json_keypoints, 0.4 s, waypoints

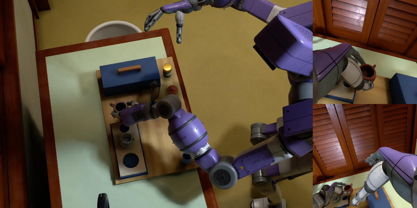R 560 -129 1129, 31 70 -64, 95 -20 23, 96, tips 15 -12 123, 21 106 124, 4 106 125, -13 107 122. L 700 53 910, 46 -55 -70, -77 -64 0, 33, tips 15 -14 124, 15 -80 126, 6 -44 66, -10 -41 58. Base. Camera 482 869 2438, 5 -48 -87, -100 -8 -2
{"right": {"points": [523.0, -213.2, 1206.2, 504.5, -117.0, 1115.8, 614.9, -140.7, 1142.4], "thumb": [14.9, -12.0, 123.1], "index": [21.1, 105.6, 124.2], "middle": [3.9, 106.3, 125.3], "ring": [-12.6, 106.7, 121.6]}, "left": {"points": [644.7, 119.2, 993.8, 679.3, 36.3, 910.0, 719.9, 70.2, 909.9], "thumb": [14.9, -14.1, 124.4], "index": [15.2, -80.1, 125.5], "middle": [6.2, -43.7, 65.7], "ring": [-10.0, -40.9, 57.6]}, "base": [0.0, 0.0, 0.000]}

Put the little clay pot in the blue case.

{"right": {"points": [523.0, -213.0, 1206.1, 504.5, -116.9, 1115.5, 614.9, -140.7, 1142.1]}, "left": {"points": [660.9, 231.6, 997.3, 655.6, 144.1, 913.2, 692.9, 150.3, 912.9], "thumb": [15.9, -26.3, 123.2], "index": [16.2, -68.2, 124.4], "middle": [6.2, -44.7, 63.1], "ring": [-10.0, -42.1, 56.2]}}
